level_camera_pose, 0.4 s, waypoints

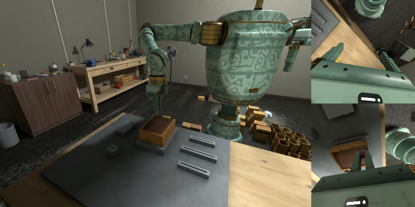R 5 279 570, 0 100 0, 46 1 89, 12. L 518 88 501, 0 100 0, 98 0 17, 110. Base. Camera 1274, 0 41 91, 100 1 0
R501570393500600500546501589012 L630522375500600500598500517110 B500500500

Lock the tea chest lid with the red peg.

R503572394500600500546500589000 L629522375
